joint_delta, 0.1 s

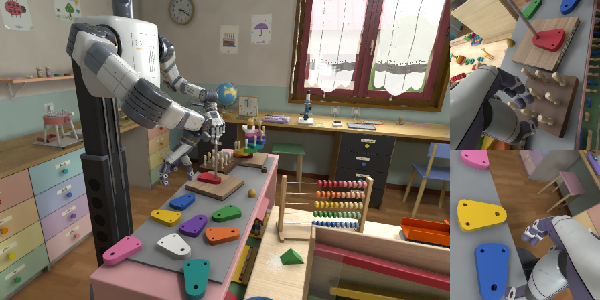R joints 64 27 -107 108 80 -96 -135, 311 -138 898, 6 3 -100, -73 -68 -6, 74, tips 15 2 124, 24 91 125, 6 91 125, -10 40 66, -21 39 60. L joints -32 57 -2 131 57 -48 -22, 310 250 938, 0 0 -100, -63 78 0, 22, tips 15 -29 125, 24 -65 126, 7 -65 125, -10 -40 66, -21 -39 60. Torso joints 851. Base. Camera 725 -971 1322, -26 91 -32, 96 28 1

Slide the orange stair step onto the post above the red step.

R473657564491549596558500t501500500i500500500m501500500r500500499l500500500 L500501500499501501499499t500500500i500500499m500500500r500499500l500500500 B500500500
